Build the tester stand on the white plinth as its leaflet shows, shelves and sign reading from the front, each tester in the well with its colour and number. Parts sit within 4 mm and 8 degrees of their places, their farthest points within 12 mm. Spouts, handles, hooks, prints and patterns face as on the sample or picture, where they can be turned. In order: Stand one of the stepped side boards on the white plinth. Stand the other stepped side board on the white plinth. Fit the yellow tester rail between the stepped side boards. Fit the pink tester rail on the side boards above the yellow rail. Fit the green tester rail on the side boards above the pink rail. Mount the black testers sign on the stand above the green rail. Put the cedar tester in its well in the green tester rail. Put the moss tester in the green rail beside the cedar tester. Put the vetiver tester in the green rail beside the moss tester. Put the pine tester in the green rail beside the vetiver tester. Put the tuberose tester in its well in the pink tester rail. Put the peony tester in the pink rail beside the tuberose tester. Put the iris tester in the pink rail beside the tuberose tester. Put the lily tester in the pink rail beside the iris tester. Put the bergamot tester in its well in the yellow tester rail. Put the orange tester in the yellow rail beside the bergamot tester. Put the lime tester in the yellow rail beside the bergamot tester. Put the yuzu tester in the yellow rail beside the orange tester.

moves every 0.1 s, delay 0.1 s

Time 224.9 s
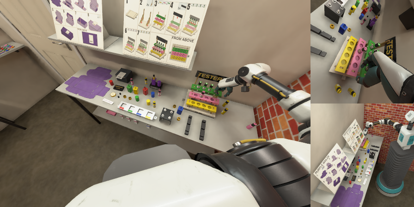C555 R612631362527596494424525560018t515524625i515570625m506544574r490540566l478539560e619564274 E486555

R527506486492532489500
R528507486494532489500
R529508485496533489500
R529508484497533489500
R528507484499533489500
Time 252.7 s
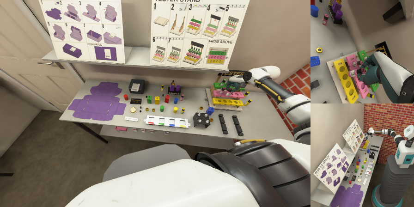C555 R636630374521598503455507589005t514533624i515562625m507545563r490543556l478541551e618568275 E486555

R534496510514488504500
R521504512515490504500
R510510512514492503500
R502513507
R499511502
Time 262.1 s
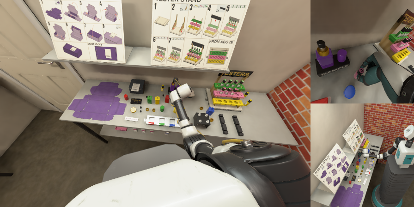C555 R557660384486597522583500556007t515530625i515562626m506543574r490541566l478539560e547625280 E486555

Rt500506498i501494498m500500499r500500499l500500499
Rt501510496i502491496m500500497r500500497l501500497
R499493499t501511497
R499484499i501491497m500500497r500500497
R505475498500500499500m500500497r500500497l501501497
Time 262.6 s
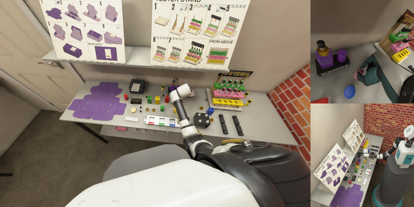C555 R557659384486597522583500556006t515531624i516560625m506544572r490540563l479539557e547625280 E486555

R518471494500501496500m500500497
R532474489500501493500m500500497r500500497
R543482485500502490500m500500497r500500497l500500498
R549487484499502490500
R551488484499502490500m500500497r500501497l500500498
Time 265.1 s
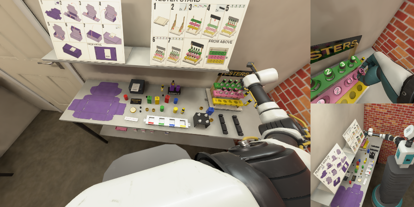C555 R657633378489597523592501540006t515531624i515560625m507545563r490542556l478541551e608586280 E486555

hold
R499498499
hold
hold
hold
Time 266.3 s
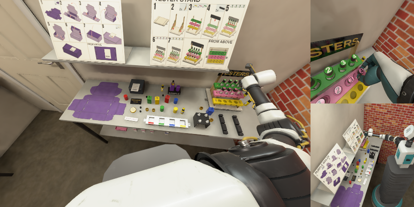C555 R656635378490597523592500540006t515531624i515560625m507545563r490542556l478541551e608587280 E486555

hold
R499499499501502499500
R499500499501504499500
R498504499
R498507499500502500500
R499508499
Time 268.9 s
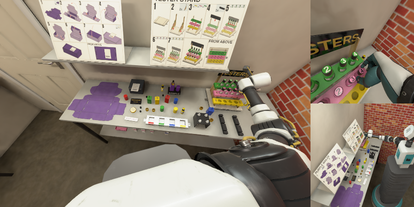C555 R657638378491597524593499536018t515524624i515570626m507544571r490540565l478539559e605589282 E486555

R496476496497496490500m500500502
R493480493494490480500
R488489491493486473500m499500502
R483497492492484471500
R472503495493482473500
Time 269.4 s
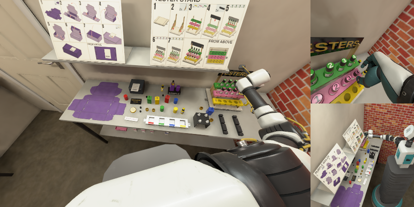C555 R655631376512598518587481546017t515524624i515570626m507544574r490540566l478539560e609588276 E486555

R461504499493480475500
R450502503494479480500
R444500506494480485500
R442499507495481490500
R442499508496482493500
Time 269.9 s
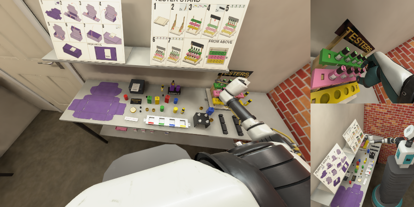C555 R637632377543589517554460574018t515524624i515570626m506544574r490540566l478539560e604598269 E486555

R443499508496483494500
R443498509496483495500
R443498509497483496500
R443498509497483497500
R443499508498484498500
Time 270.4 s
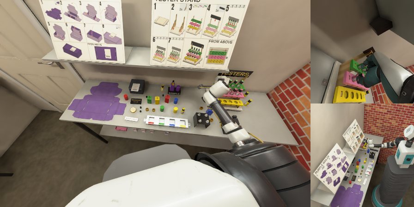C555 R606632382546585525523461589018t515524624i515570626m506544574r490540566l478539560e588613269 E486555

R444498508498484498500
R444499508498484497500
R443499509498483497500
R444500508498483498500
R444499508499483498500
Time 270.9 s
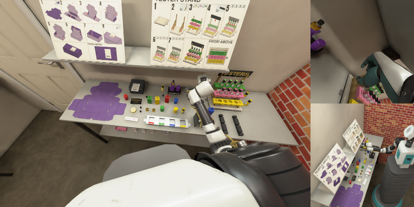C555 R578632387542584534495464593018t515524624i515570626m506544574r490540566l478539560e568623272 E486555

R444500508499484498500
R444501509499484497500
R444503510498483497500
R445505510498483497500
R445507511498483497500
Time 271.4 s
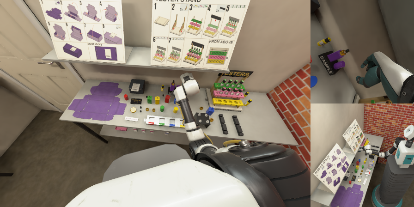C555 R551633392535583543467468589018t515524624i515570626m506544574r490540566l478539560e547626276 E486555

R447510513498483497500
R449516515497483497500
R453520518497484496500
R460525523496484495500
R467526527496485495500
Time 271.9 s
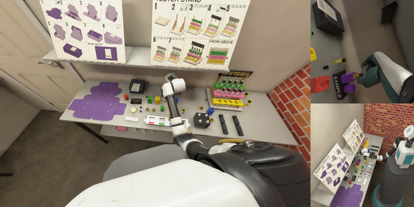C555 R526641400528583548442475577018t515524624i515570626m506544574r490540566l478539560e532622284 E486555

R478523527495488496500
R486519524495491496500
R494515515496494498500
R498511504
R500505499
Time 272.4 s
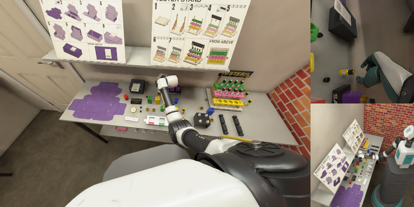C555 R517652411525586545428485568018t515524624i515570626m506544574r490540566l478539560e530615295 E486555

R500500498
hold
hold
hold
hold
hold
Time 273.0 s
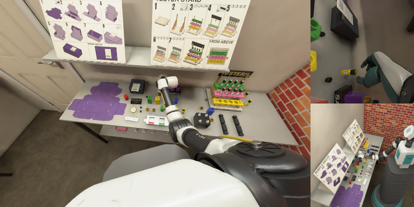C555 R518653411525586545428485568018t515524624i515570626m506544574r490540566l478539560e530615295 E486555

R500498499
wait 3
R499503499
R499509499
R499513499
R499513499
R499510499
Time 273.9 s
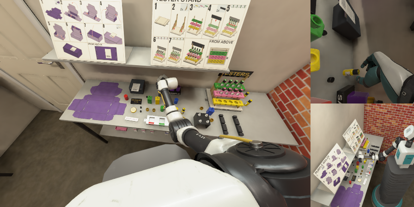C555 R517658411525586545428485568018t515524624i515570626m506544574r490540566l478539560e530615296 E486555

R500507499
R499502499501500499500
hold
hold
hold
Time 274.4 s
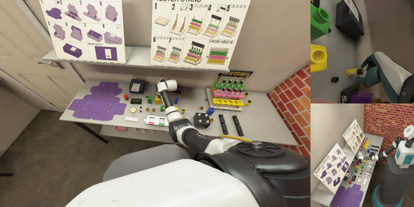C555 R517660411526585546428485568018t515524624i515570626m506544574r490540566l478539560e530615295 E486555

Rt500505500i500494500
hold
R500498499i500493500
Rt500504500i501493500
Rt500504500i501493500
Rt500504500i501493500
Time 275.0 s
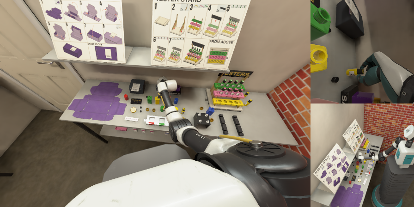C555 R518660411525585546428485568008t515530624i515562626m506544575r490540566l478539560e530615295 E486555

Rt500502499i500495498m500500499
Rt501507498i501492497m500500497r500500498l501500498
R499497499t501509497i501491496r500500497
R499488499t501511497m500500497l501501497
R500477497m500500497r500500497
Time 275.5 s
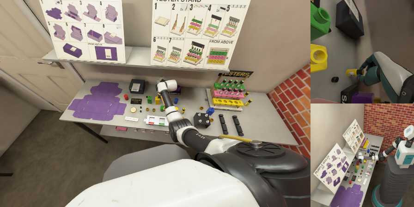C555 R518660411526585546428485568007t515530624i516559625m506544572r490540564l479539558e530615295 E486555

R505470485500502501500t501509498m500500497r500500497l501500498
R513469470501503503500i501491498m500500497l500500498
R523475459501505503500m500500497r500500497l500500498
R532481456500506502500
R540486460500508501500m500500497r500501497l500501498
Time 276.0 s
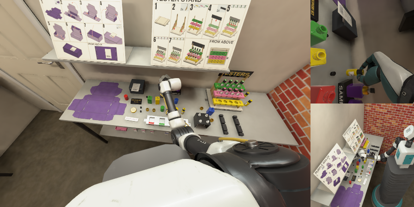C555 R524648400525585546432482571007t515530624i516559626m506544568r490540560l479540554e536624282 E486555

R547487468500509501500
R551489474500510500500m500500497r500501498l500501498
R554490478500511499500
R555491480500511499500m500500497r500501498l500501498
R555491483499511499500
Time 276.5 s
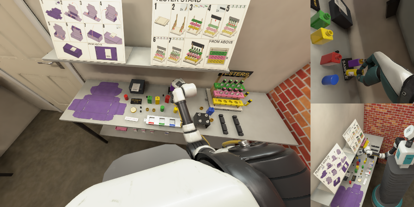C555 R549643385531586541445481581007t515530624i516559626m506545564r490541557l478541552e558626270 E486555

R555492484499512499500
R555492485499513499500r499502500
R556492486499513499500
R556492487499513498500
R556492487498513498500
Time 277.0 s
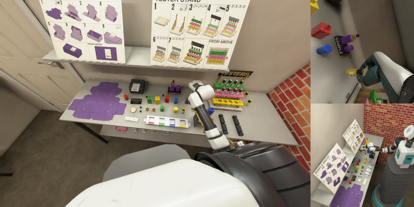C555 R577639377540586532463483591007t515530624i516559626m506545563r490543556l478542551e586617264 E486555

R556493487498513498500
R556493488498513498500
R557494489498514498500
R557494490498514498500
R557495492498514498500
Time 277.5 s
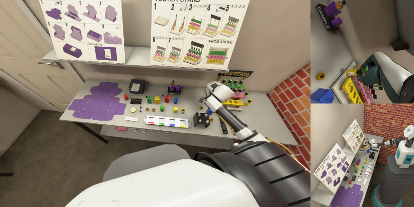C555 R602637371547586521481486597007t515530624i516559626m506545563r489543556l478542551e606599261 E486555

R556498494499513498500
R553502496500512499500
R544508498501508500500
R533513501502505501500
R518514501
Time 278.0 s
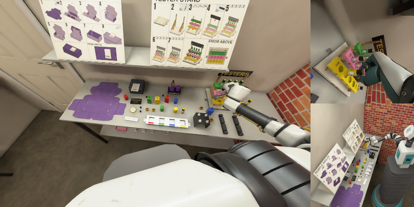C555 R631639368552585510502488599007t515530624i516559626m506545563r489543556l478542551e617580262 E486555

R505512501
R499506500500500500500
hold
Rt502510497i501492497
hold
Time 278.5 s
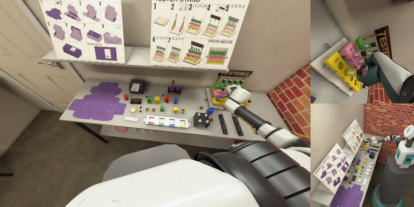C555 R634643369551586510503487599007t515530624i516559626m506545563r489543556l478542551e614586261 E486555

hold
hold
hold
R498498500
hold
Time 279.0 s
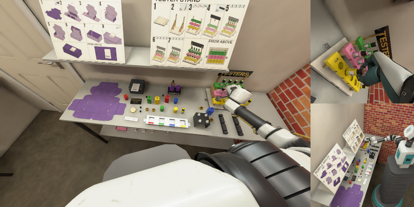C555 R634643369551586510503487599006t516530624i516559626m506545563r489543556l478542551e614586262 E486555

hold
hold
R498500500499500498500
R498501501
R498505501499500498500
R499507500
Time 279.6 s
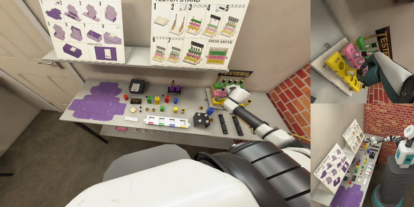C555 R634644369552585509503487599006t516530624i516559626m506545563r489543556l478542551e612589262 E486555

R499508500
R499505500t500509498
R499502500
R499500499
hold
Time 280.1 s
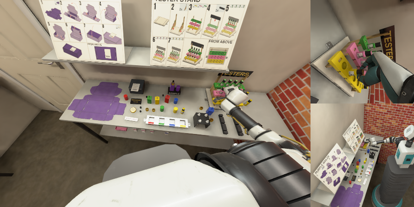C555 R634647369553584509503488599007t515530624i516559626m506545563r489543556l478542551e609594262 E486555

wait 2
Rt501507498i501493498
Rt500502499i500498499
Rt500499500i500501500
Rt500497500i500503500
Rt500495500i499505500
Rt500492500i499510499m500499505r500498503l500498503
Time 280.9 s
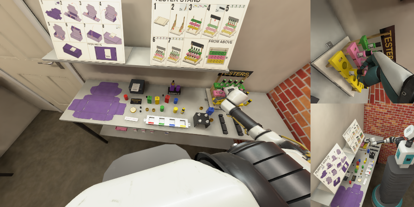C555 R634648369553584509503488599011t515528624i515563626m506545563r489543556l478542551e609594262 E486555

Rt500496500i499507499m500499504r500499503l500499503
Rt500499500i500504500m500499508r500498506l501498506
R499496500m500500504r500499503l501500504
R500488500m500500503r500500502
R497480499499499500500i500499500m500500502r500500502l500500502
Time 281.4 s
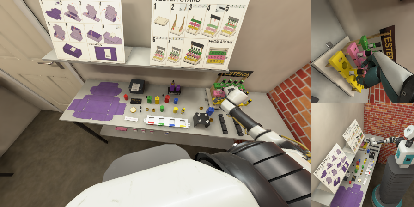C555 R634646369553584509503488599018t515524624i515570626m506543570r490541562l478540557e610592262 E486555

R482477495497498501500m500499503
R465480489495497503500m500500502r500500502
R452488487494495505500m500500502r500500502l501500501
R446495488494494507500m500501502
R446500490495493509500
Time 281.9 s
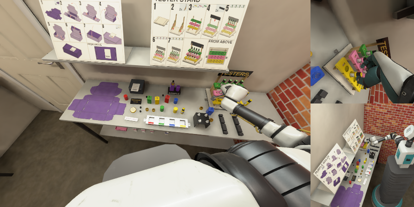C555 R617639365547588506497495600017t515524624i515570626m506543573r490541565l479540559e616581262 E486555

R449502491495493509500r500499501l500499501
R457503493496493509500
R464502494497494508500
R475501496498496505500
R482500497499498503500
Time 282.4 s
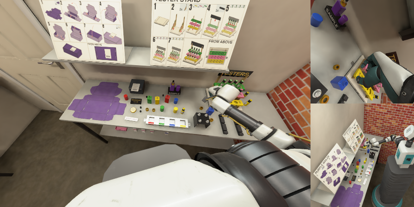C555 R598641361535594505487500599017t515524624i515570626m506543574r490540566l478539560e613589260 E486555

R490500499499499502500
hold
hold
hold
hold
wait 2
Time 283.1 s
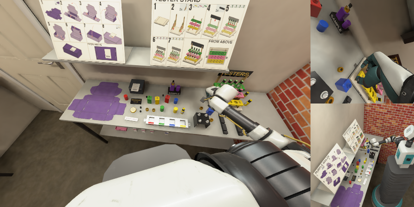C555 R595641361533594504486500599017t515524624i515570626m506543574r490540566l478539560e612591260 E486555

R489500498501496499500
R477502496501491497500
R462504492502484496500
R452506490502480495500
R446507488503477494500
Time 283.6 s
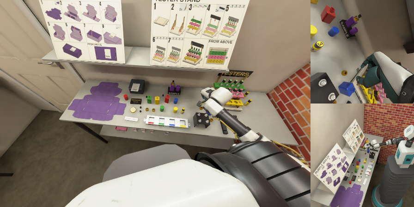C555 R585643359536593511471499596017t515524624i515570626m506543574r490540566l478539560e607598257 E486555

R444507488503477494500
R444509487503477494500
R448510488503478495500
R456513489503481495500
R467514492502486496500
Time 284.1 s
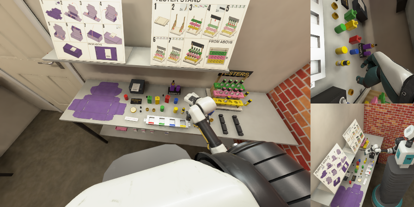C555 R559647354537588530437499578017t515524624i515570626m506543574r490540566l478539560e580621249 E486555

R481515496501492498500
R493512499
R499507500
hold
hold
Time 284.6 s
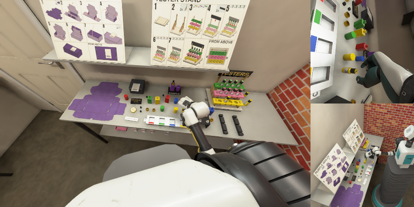C555 R553653353536587535430500571017t515524624i515570626m506543574r490540566l478539560e568626244 E486555

hold
R498499500
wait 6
R499499501
hold
hold
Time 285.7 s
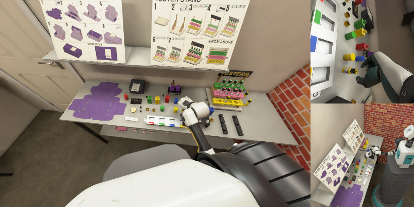C555 R553653353536587535430500571017t515524624i515570626m506543574r490540566l478539560e568626244 E486555

R499499500
hold
R499502500
R499507500
R498512499
R498513499
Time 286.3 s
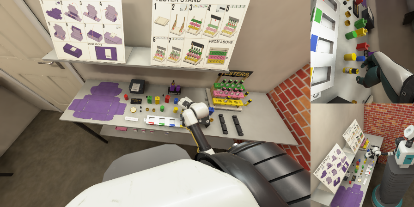C555 R553656353536587535430500571017t515524624i515570626m506543574r490540566l478539560e567626244 E486555

R498512500
R499509500
R499506500
hold
hold
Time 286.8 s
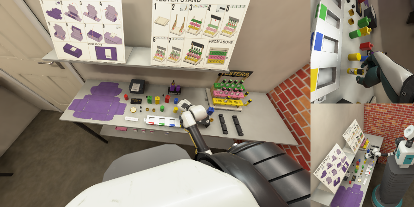C555 R553661353536587535430500571017t515524624i515570626m506543574r490540566l478539560e566627243 E486555

hold
Rt500504500i500494500
hold
Ri500494500
Rt500503501i500494500
Rt500503500i501494500
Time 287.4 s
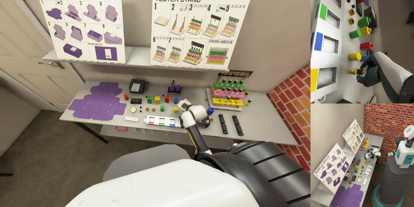C555 R553661353536587535430500571010t515528624i515563626m506543574r490540566l478539560e566627243 E486555

Rt500504500i501494500
Ri500497500
Rt500505499i500495498
Rt501509498i502491497m500500497r500500497l501500497
hold
R499495500t501510497i502491497m500500497r500500497
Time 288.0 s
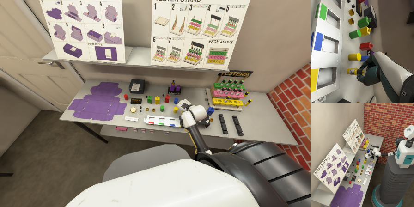C555 R553661353536587535430500571007t515530625i516560626m506543573r490540565l478539559e566627243 E486555

R499487500i501491497m500500497r500500497l501501497
R501475502500502500500m500500497
R506465505500505500500m500500497r500500497
R513459509500510499500m500500497r500501497l500500498
R522459514499515499500
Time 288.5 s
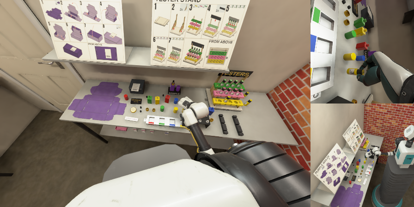C555 R554653353536587534432500573006t515530624i516559626m506544568r490540560l479540555e568626245 E486555

R527463517499519500500m500500497r500501497l500500498
R529467518500520500500
R526472516500518500500m500500497r500501498l500501498
R522477513500515499500
R516483509501512499500
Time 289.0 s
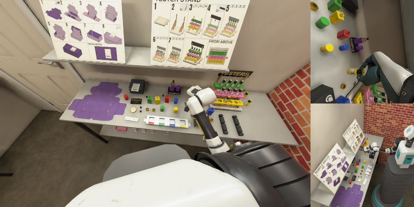C555 R567636360544587521456500590006t515530624i516559626m506544565r490541557l479540552e577622259 E486555

R510487506501509500500m500501499r500501499l500501499
R505492503500505500500
hold
R500499500500500499500
hold
